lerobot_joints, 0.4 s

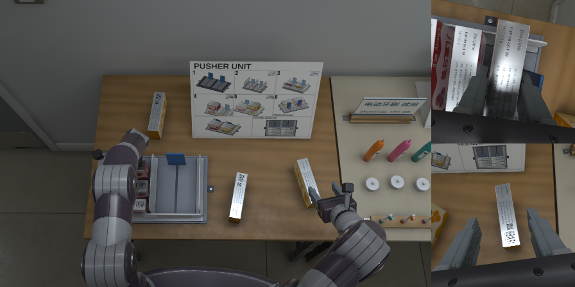R joints 44 -5 71 97 104 43 22, 407 -317 1005, 72 22 -66, 29 -96 -1, 62. L joints 6 21 60 64 145 -39 116, 459 310 941, -1 37 -93, 100 6 1, 39. Torso joints 788. Base. Camera 21 -22 2254, 38 2 -92, 7 -100 0
{"right_j1.pos": 43.9, "right_j2.pos": -4.6, "right_j3.pos": 70.9, "right_j4.pos": 97.1, "right_j5.pos": 103.8, "right_j6.pos": 43.0, "right_j7.pos": 22.3, "right_grip.pos": 66, "left_j1.pos": 5.6, "left_j2.pos": 20.9, "left_j3.pos": 59.9, "left_j4.pos": 64.1, "left_j5.pos": 144.7, "left_j6.pos": -39.3, "left_j7.pos": 116.1, "left_grip.pos": 42, "t1.pos": 788.3, "forward.pos": 0.0, "left.pos": 0.0, "turn_left.pos": 0.0}

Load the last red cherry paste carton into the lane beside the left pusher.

{"right_j1.pos": 44.0, "right_j2.pos": -4.6, "right_j3.pos": 70.9, "right_j4.pos": 97.2, "right_j5.pos": 103.8, "right_j6.pos": 43.1, "right_j7.pos": 22.3, "right_grip.pos": 66, "left_j1.pos": 3.9, "left_j2.pos": 27.3, "left_j3.pos": 62.4, "left_j4.pos": 59.1, "left_j5.pos": 138.8, "left_j6.pos": -37.7, "left_j7.pos": 124.0, "left_grip.pos": 37, "t1.pos": 788.3, "forward.pos": 0.1, "left.pos": -0.1, "turn_left.pos": 0.0}
